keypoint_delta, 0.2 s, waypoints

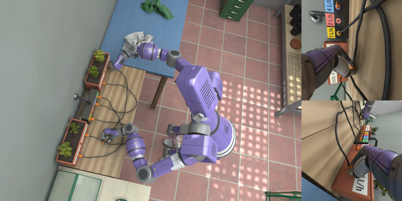R -96 1486 853, -72 67 14, -20 0 -98, 2, tips 15 35 123, 16 59 125, 7 45 62, -10 43 56. L -104 1528 323, -46 65 -61, 82 5 -57, 3, tips 14 -34 124, 16 -59 126, 6 -44 66, -10 -41 58. Base. Camera 1541, 12 92 38, 99 -13 0

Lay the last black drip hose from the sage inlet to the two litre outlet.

R498501500500499498501499507t503525489i505473488m500500500r500499500 L509498514498500503505500498t503480493i503521492m500500499r500499498 B501500500
